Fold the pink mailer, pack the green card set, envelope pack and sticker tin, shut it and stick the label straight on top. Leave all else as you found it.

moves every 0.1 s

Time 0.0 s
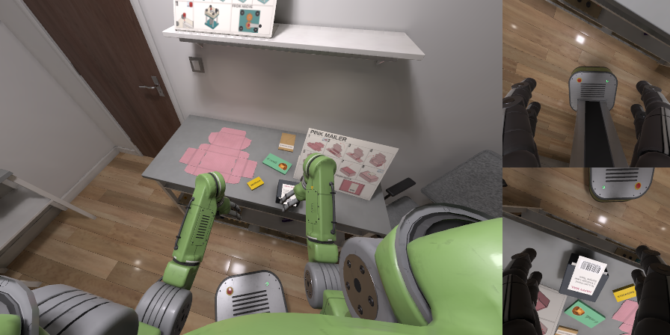C553 R555662327500600500401500484126t518426647i518574647m482574647r482426647e551625255 L473669315500600500599500516126t518574647i518426647m482426647r482574647e455622242 E491553

R500499499 L500499499
hold
hold
L500500499
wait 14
R501499500501498498500 L498499502502500501500t500499500i500501500m500501500r500499500
R510495507503490490500t500506500i500494500m500494500r500506500 L488498517509497508500t500494500i500506500m500506500r500494500
R519491516505480480500t500512500i500489500m500489500r500511500 L478495533517494514500t500488500i500512500m500512500r500488500
R523486523507475475500t500511500i500489500m500489500r500511500 L474490542522494516500t500489500i500511500m500511500r500489500
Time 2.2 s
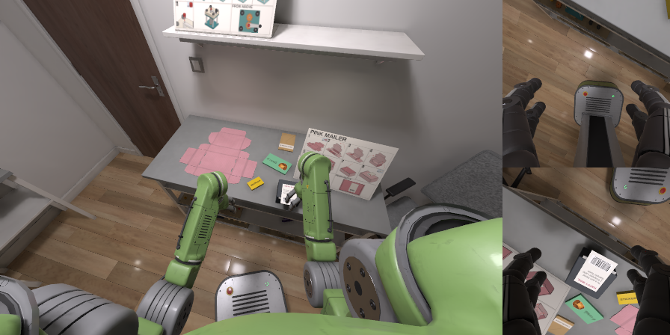C553 R561660332518598506408519467113t518435647i518565647m482565647r482435647e551625256 L467668325487598515597510522113t518565647i518435647m482435647r482565647e455624243 E491553

R522482527507474473500t500509499i500490499m500490499r500510499 L474485545523495516500t500491500i500511500m500511500r500489500
R520477530508474473500t500506500i500489500m500489500r500511500 L476479545524497515500t500494500i500511500m500511500r500489500
R518474532508474473500t500505500i500489500m500489500r500511500 L479474543524498514500t500495500i500511500m500511500r500489500
R515471533507474473500t500505500i500488500m500488500r500512500 L482469541523501513500t500495500i500511500m500511500r500489500
R512468535507475472500t500507500i500489497m500489497r500511497 L485466539522503513500t500493500i500511497m500511497r500489497
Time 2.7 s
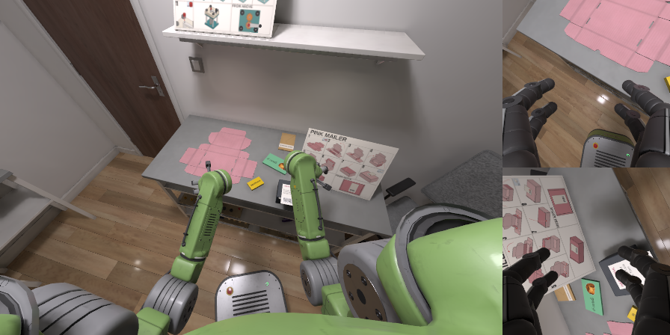C553 R571647349551579534450559437086t518446647i518548647m482548647r482452647e550627257 L455656348464579549592523531086t518554647i518452647m482452647r482548647e457627246 E491553

R508465536508476471500t500508499i500489492m500489492r500511492 L487462538522506513500t500492499i500511492m500511492r500489492
R506463536508477471500t500508500i500487486m500487486r500513486 L490459536521508514500t500492500i500512487m500512487r500488487
R504461535507477470500t500509497i500488487m500488487r500512487 L491457533520508516500t500491496i500512487m500512487r500488487
R502460534506478470500t500509493i500489492m500489492r500511492 L493456531519509517500t500491493i500511492m500511492r500489492
R499459534506479469500t500509490i500490497m500490497r500510497 L493454529519510518500t500491490i500510496m500510496r500490496
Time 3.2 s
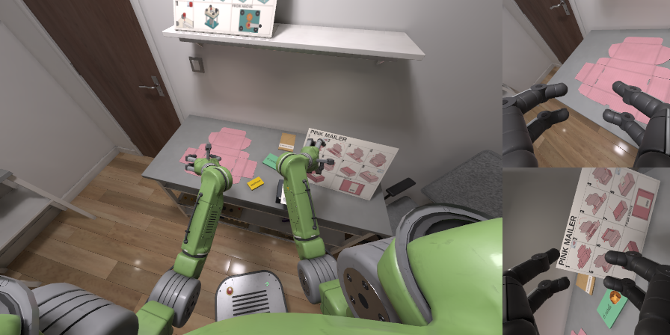C553 R574627369563543564512576437052t518460641i518528631m482528631r482472631e550629259 L450634367456547577589537528052t518539641i518471631m482471631r482529631e457629248 E491553

R495459534507479468500t500511487i500490499m500490499r500510499 L494454527519510519500t500489488i500509499m500509499r500491499
R490460533507479468500t500511491i500488500m500488500r500512500 L495453525519510522500t500490491i500512499m500512499r500488499
R486461531506480467500t500509495i500495500m500495500r500505500 L496454522518511524500t500492495i500505500m500505500r500495500
R482464530505481467500t500506499i500495500m500495500r500505500 L497456518517511525500t500494499i500505500m500505500r500495500
R480468529505482466500t500505500i500497500m500497500r500503500 L499461515515511525500t500495500i500504500m500504500r500496500
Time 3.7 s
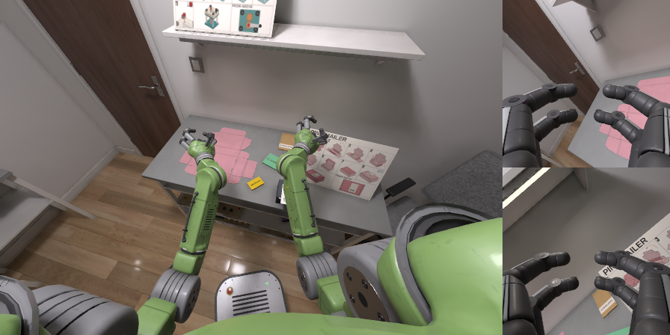C553 R567606386550503586570557457026t518475631i518517631m482517631r482483631e549631260 L448610379462505592574561528027t518525631i518482631m482482631r482518631e457631250 E491553

R480473527505483466500t500507500 L501466512513511526500t500493500
R481477525505484466500t500507500 L504470509511510527500t500493500
R484483523504485465500t500506500 L506476506510510528500t500494500
R487490520503487467500t500505500 L506481504508509527500t500495500
R493495512502492479500t500502499i500495498m500495498r500505498 L504490502505506518500t500499499i500503499m500503499r500497499
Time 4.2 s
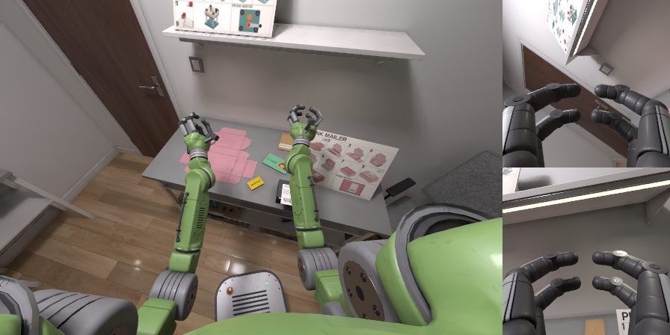C553 R558597399521476595598508481015t518484631i518515631m482515631r482485631e550631264 L451597384483476596544585529015t518516631i518486630m482486630r482514630e455632250 E491553

Rt500501500i500499500m500499500r500501500 Lt500497498i500507497m500507497r500493497
R500499499501499498500t500501500 Lt500498500i500499500m500499500r500501500
Li500497501m500497501r500503501
Ri500501500m500501500r500499500 Lt500500501
Ri500501500m500501500
L500499499
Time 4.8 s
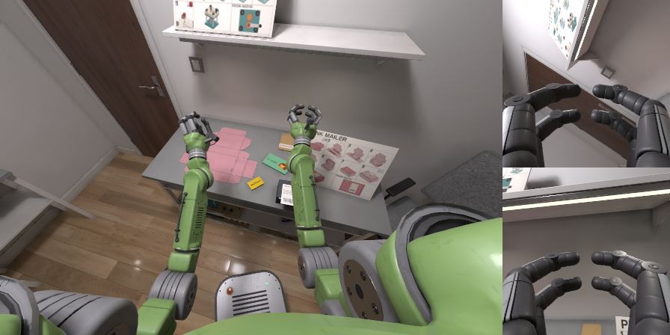C553 R558596400518474595598505482013t518485631i518514631m482514631r482486631e550631265 L451596384484475595543586530013t518515631i518485630m482485630r482515630e455632250 E491553

hold
R500499498
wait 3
L501498498500501502500
L508493498502502509500
L520485497505504520500
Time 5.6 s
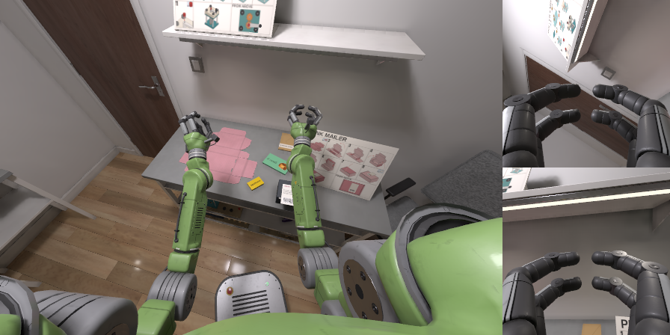C553 R558596399518474595598505482013t518485631i518514631m482515631r482486631e550631265 L453595384487473595539587530013t518515631i518485630m482485630r482515630e455632249 E491553

L534480495508506532500
L546484493508509542500
L551493492508510545500
L547502492506510541500
L536507493504508531500e500499501
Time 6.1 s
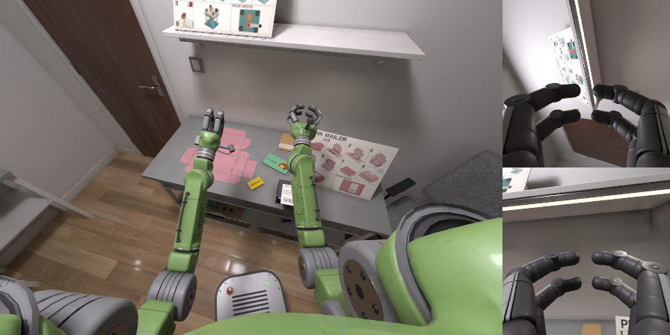C553 R558596399518474595598505482013t518485631i518514631m482515631r482486631e550631265 L475590381522464591482590540013t518515631i518485630m482485630r482515630e455630249 E491553

L520507495502505519500e500500501
L507503497e500501501
Le500499501
L500499499
hold
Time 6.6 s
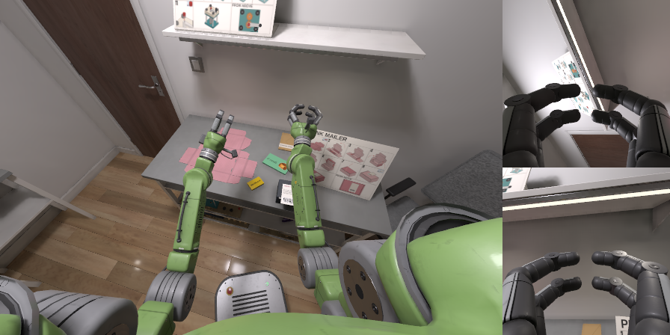C553 R558596399518474595598505482013t518485631i518515631m482515631r482486631e550631265 L481591380532467589469585542013t518515631i518485630m482485630r482515630e455630249 E491553

R499498499500500499500
R493494499501498494500
R481487498503496483500
R467483496505493470500
R455484495506490461500
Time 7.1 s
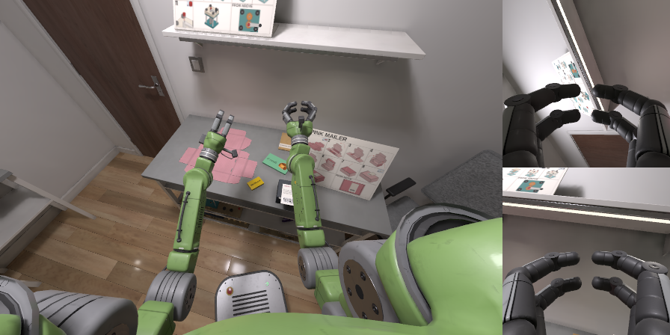C553 R548591399503467594596476488013t518485631i518515631m482515631r482486631e550630265 L481591380532467589469585542013t518515631i518485630m482485630r482515630e455630249 E491553

R449493494506489457500
R451502493504489459500e500500500
R462508494502491468500
R478507496501494481500
R491503497500497492500
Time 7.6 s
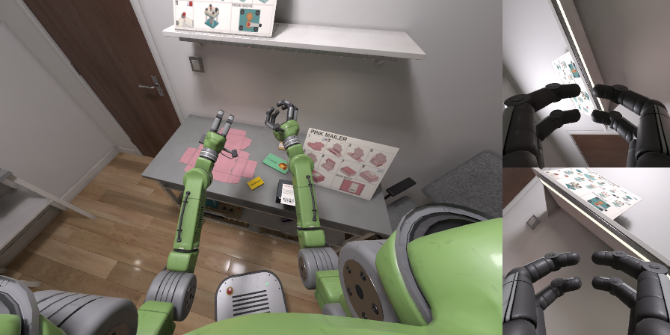C553 R529592397472468591572430498013t518485631i518515631m482515631r482486631e550630265 L481591380532467589469585542013t518515631i518485630m482485630r482515630e455630250 E491553

R498500498
hold
hold
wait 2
B501502499
B503508496
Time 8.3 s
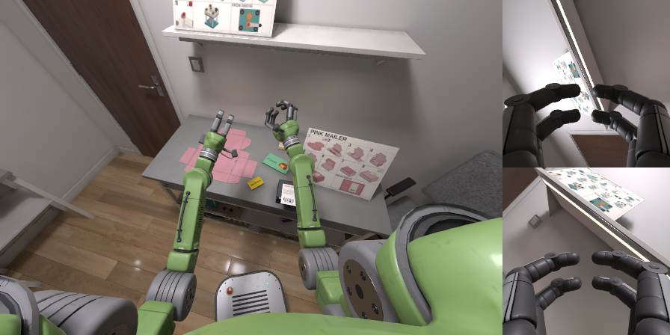C553 R528592397472469591571430498013t518485631i518515631m482515631r482486631e550630264 L481591380532467589469585542013t518515631i518485630m482485630r482515630e455630250 E491553

B505516492
L497500499 B508525488
B510532485
B513539482
B515545479
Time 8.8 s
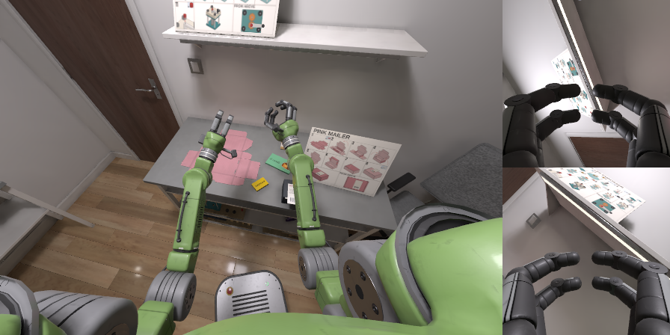C553 R528592397471469591571430498013t518485631i518515631m482515631r482486631e552629265 L480591380531467589469585542013t518515631i518485630m482485630r482515630e456630249 E491553

B518551476
B519556473
B521560471
B522564469
B524567468
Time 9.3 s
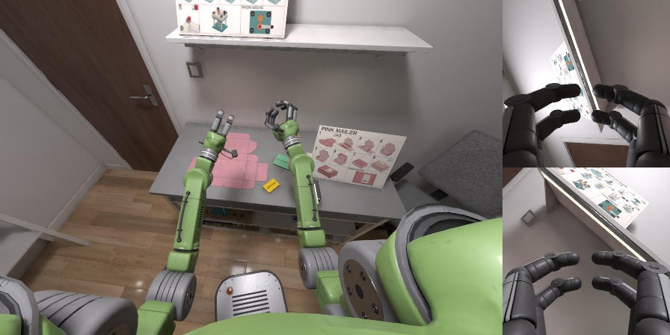C553 R528592397471469591571430499013t518485631i518515631m482515631r482486631e553630265 L481591381532467589469585542013t518515631i518485630m482485630r482515630e458630249 E491553

B524569467
B525570466
B524570466
B524569466
B523567467
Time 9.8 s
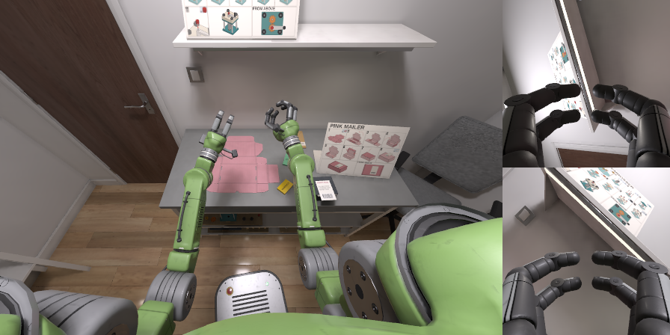C553 R529592397471469591571430499013t518485631i518515631m482515631r482486631e554630265 L481591380532467589469585542013t518515631i518485630m482485630r482515630e459630249 E491553

B523565469
B522562471
B520558472
B518552474
B516547477
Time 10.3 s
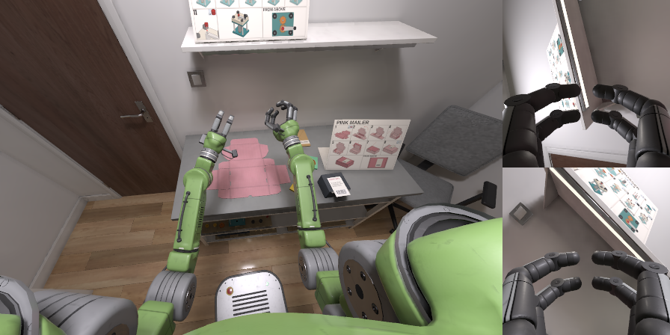C553 R529592396471469591571429498013t518485631i518515631m482515631r482486631e554629264 L481591380531467589469585542013t518515631i518485630m482485630r482515630e458630249 E491553

B514540481
B511534484
B508526488
B506519491
B504511495
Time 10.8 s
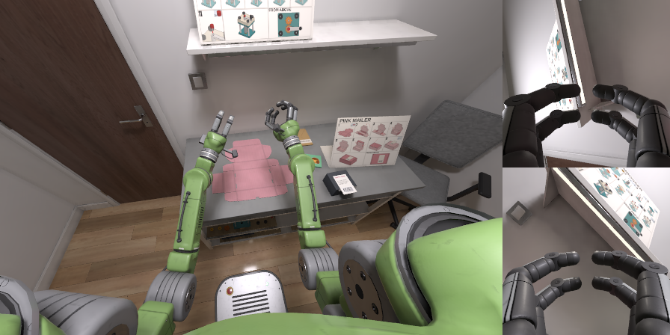C553 R529592396471469591571430498013t518485631i518515631m482515631r482486631e552630264 L482591380532467589469585542013t518515631i518485630m482485630r482515630e457630249 E491553

hold
hold
hold
hold
hold
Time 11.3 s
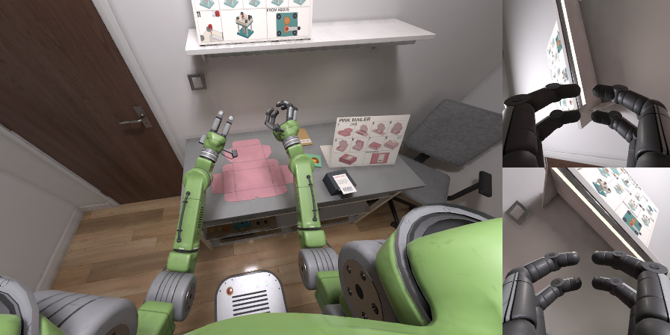C553 R528592396472469591571430498013t518485631i518515631m482515631r482486631e550630264 L481591380532467589469585542013t518515631i518485630m482485630r482515630e454630249 E491553

hold
hold
hold
hold
hold
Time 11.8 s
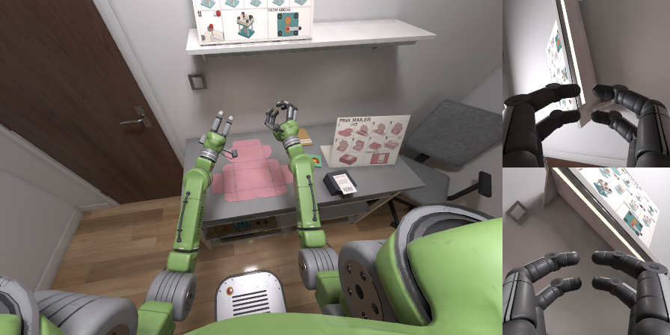C553 R528592396472469591571430498013t518485631i518515631m482515631r482486631e550630264 L481591380532467589469585542013t518515631i518485630m482485630r482515630e455630249 E491553

R500500499 L500500499
R500504499e500505501 L500504499e500505501
R499510499e500511501 L499511499e500511501
R500518499e500518500 L500518499e500518500
R500523499e500523500 L500523499e500523500
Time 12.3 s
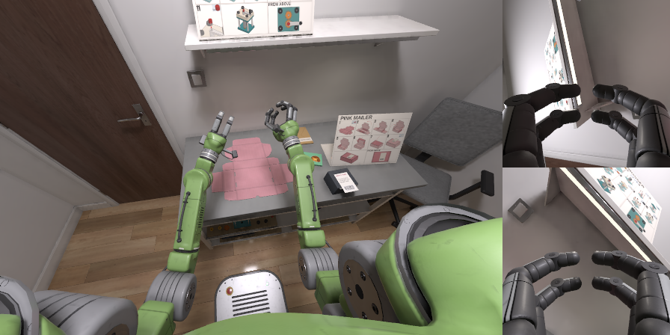C553 R528593397472469591571430499013t518485631i518515631m482515631r482486631e550629265 L481592380532468589469585542013t518515631i518485630m482485630r482515630e455629250 E491553

R500527499e500527500 L500526499e500526500
R500526498e500526500 L500525498e500526500
R500524498e500525500 L500524498e500525501
R500523499e500524501 L500523499e500525501
R500523499e500524501 L500523499e500524501
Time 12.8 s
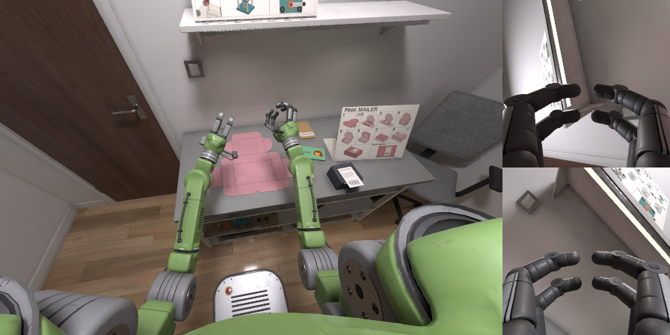C553 R528594397472469591571430498013t518485631i518515631m482515631r482486631e550629264 L481593380532467589469585542013t518515631i518485630m482485630r482515630e455630249 E491553

R500523499e500524501 L500523499e500524501
R500523499e500524501 L500523499e500524500
R500522499e500523501 L500522499e500523501
R500521499e500522501 L500521499e500522500
R499520498e500522500 L499521498e500522500
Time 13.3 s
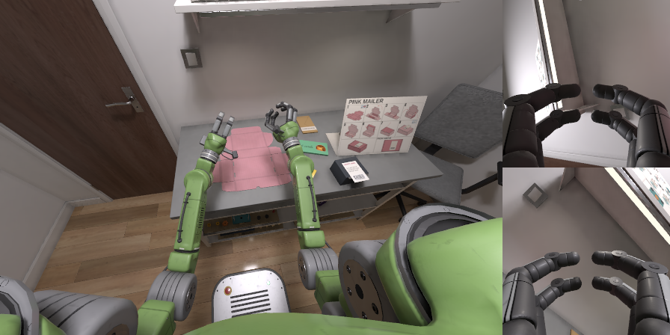C553 R529594397472469591571430498013t518485631i518515631m482515631r482486631e550630264 L481593380532467589469585542013t518515631i518485630m482485630r482515630e455630250 E491553

R499520498e500521500 L499520498e500521500
R500517499e500518501 L500517499e500518501
R500510499e499513502 L500510499e501513502
L500504499
hold
